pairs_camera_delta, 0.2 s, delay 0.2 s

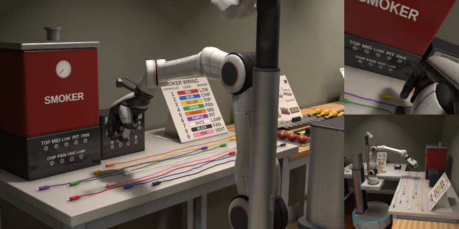R -193 96 1643, -22 97 4, -52 -15 84, 6, tips 24 47 155, 25 86 157, 9 62 105, -14 57 94, -31 55 85. Base. Camera 522, 0 -98 -18

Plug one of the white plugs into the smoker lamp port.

position x=-9 y=+10 z=+3 rotation rx=+0.0 ry=-0.2 rz=-0.1 grip=-1 thumb thumb_x=+0 thumb_y=+0 thumb_z=+0 index index_x=+0 index_y=+0 index_z=+0 middle middle_x=+0 middle_y=+0 middle_z=+0 ring ring_x=+0 ring_y=+0 ring_z=+0 little little_x=+0 little_y=+0 little_z=+0 | base forward=+0 left=+0 turn_left=+0.0
